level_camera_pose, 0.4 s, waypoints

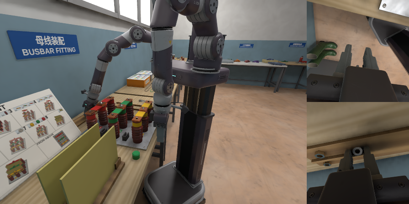R -461 475 901, -43 89 13, -31 -1 -95, 26. L 37 368 498, 0 100 0, 22 0 98, 27. Base. Camera 1351, 0 39 92, 100 -1 0
R385619475457589513469499405026 L509592375500600500522500598027 B500500500

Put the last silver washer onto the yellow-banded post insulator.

R385619475457589513469499405014
